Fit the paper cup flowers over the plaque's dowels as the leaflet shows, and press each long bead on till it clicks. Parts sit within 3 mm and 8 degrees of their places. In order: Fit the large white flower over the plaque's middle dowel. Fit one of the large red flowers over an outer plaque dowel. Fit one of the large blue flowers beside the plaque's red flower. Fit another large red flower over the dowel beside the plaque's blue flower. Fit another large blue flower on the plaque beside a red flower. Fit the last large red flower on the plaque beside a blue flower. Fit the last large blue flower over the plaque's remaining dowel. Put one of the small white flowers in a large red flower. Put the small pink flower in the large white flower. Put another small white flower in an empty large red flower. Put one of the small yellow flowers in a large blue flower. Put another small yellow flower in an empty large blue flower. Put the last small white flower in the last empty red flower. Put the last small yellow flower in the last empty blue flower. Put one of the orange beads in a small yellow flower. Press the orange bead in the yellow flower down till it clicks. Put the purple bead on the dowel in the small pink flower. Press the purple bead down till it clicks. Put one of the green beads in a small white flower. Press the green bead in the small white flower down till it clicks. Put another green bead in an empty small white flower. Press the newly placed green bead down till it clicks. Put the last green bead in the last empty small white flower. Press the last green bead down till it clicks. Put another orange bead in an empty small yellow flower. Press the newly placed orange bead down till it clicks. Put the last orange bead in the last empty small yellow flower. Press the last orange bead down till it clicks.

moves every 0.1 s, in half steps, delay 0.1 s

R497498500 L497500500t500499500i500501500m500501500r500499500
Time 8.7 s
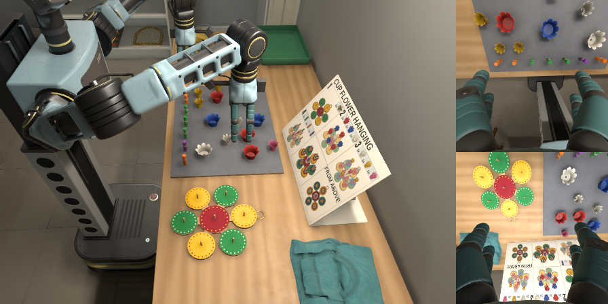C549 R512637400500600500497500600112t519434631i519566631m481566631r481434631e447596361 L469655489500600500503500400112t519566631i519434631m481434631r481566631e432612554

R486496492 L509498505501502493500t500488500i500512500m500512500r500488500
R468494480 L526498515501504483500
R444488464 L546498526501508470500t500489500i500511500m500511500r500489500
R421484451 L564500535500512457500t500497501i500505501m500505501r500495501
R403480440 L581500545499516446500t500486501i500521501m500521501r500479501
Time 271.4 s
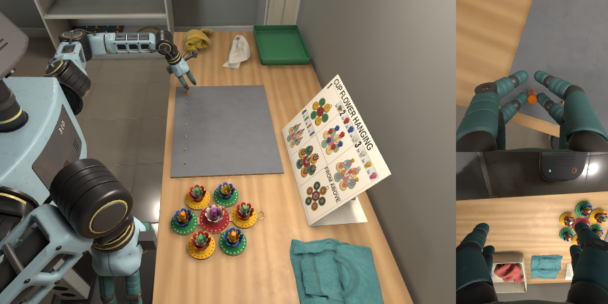C549 R465629299500600500497500600112t519434631i519566631m481566631r481434631e412606254 L464703522535593514538500407004t519509631i519489631m481487632r481514632e371648496

L498492499i500505500
L498480499i500505500
L498462499t500498499i500503499m500505499r500496499e498504499
L498452499t500494497i500508496m500510496r500489496e498504499
L498458499t500496498i500504497m500507498r500493498e498504499
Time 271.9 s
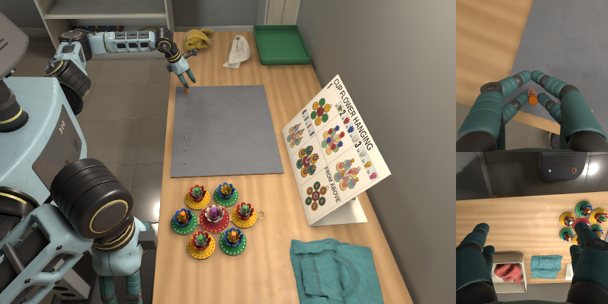C549 R465629299500600500497500600112t519434631i519566631m481566631r481434631e412606254 L464700522534593514538500407000t519505631i519492632m481488631r481515631e371648496

hold
Lr500494498
hold
hold
L503480487
L508462471
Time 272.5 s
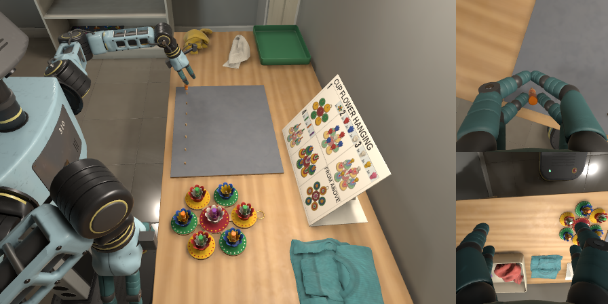C549 R465629299500600500497500600112t519434631i519566631m481566631r481434631e412606254 L464696522535593514538500407000t519504631i519492631m481489631r481515631e371648496

L519450444
L525448418
L536454391500498500500t500498499e530488511
L540462374
L544470362497498500500
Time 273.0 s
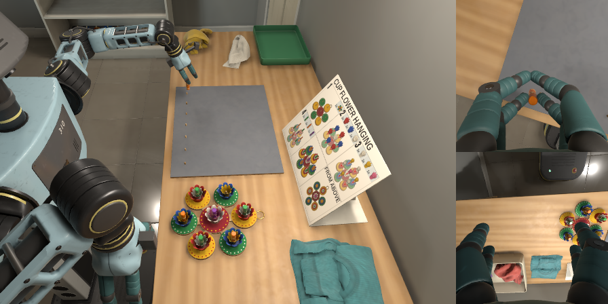C549 R465629299500600500497500600112t519434631i519566631m481566631r481434631e412606254 L469687508534593515538501408000t519505631i519492631m481489631r481515631e375646497

L546476356497498500500
L547482354
L547486352498498499500
L547490352497498500500
L547494352497498500500
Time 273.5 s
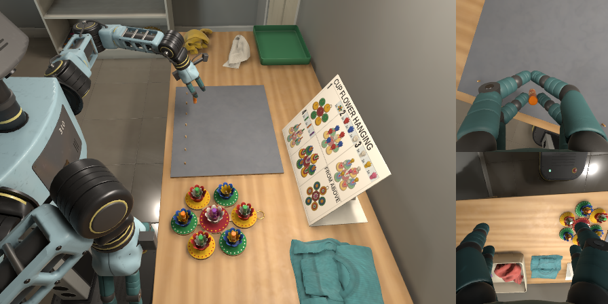C549 R465629299500600500497500600112t519434631i519566631m481566631r481434631e412606254 L478683483534593515540500408000t519505631i519492631m481489631r481515631e387639499

L547496352497498500500i500503499e626438481
L547498352e630434469
L546500353498498499500e635436453
L546502353e631438442
L547504352497498500500
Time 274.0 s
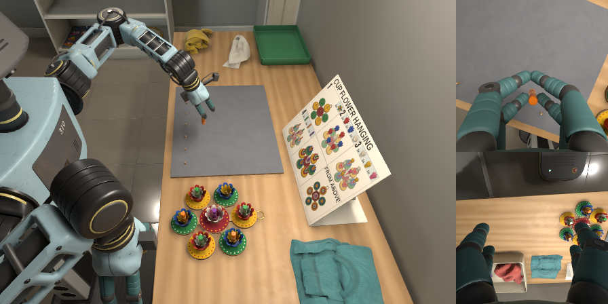C549 R465629299500600500497500600112t519434631i519566631m481566631r481434631e412606254 L488682454533593515542500409000t519505631i519492631m481489631r481515631e412627496

L547506352496498499500
L547510352
L547512352497498498500
L547516352
L547520354497498498500e594494376
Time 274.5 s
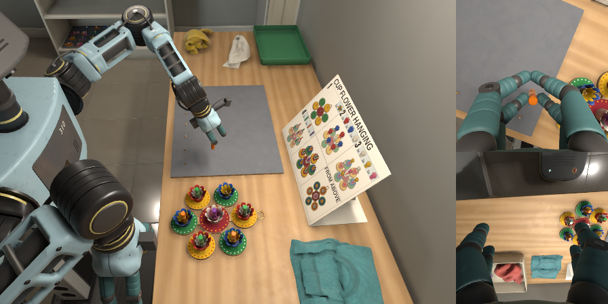C549 R465629299500600500497500600112t519434631i519566631m481566631r481434631e412606254 L498684425533593515543500410000t519505631i519492631m481489631r481515631e437619479

L544524362
L541526375
L532530401
L523532424
L513526454497500500500
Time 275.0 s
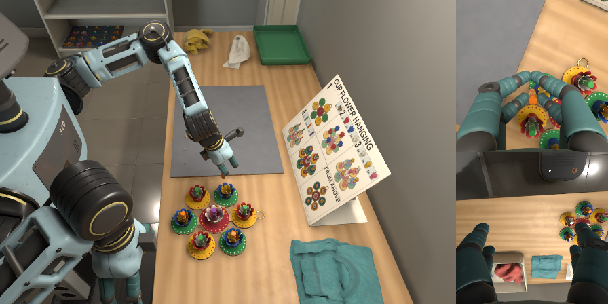C549 R465629299500600500497500600112t519434631i519566631m481566631r481434631e412606254 L506689399533593515544499410000t519505631i519492631m481489631r481515631e453619456

hold
L502506494498500499500
hold
L499500502
hold
